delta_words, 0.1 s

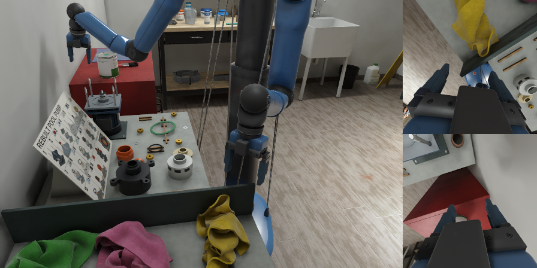R -575 428 1432, -14 98 13, -99 -13 -10, 70. L 127 531 690, -5 99 -11, -81 2 58, 94. Base. Camera 724, 1 50 86, 100 -1 0

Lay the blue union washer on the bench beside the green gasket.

R right 1 down 16 near 39 tipnear 3 L left 1 B500500500
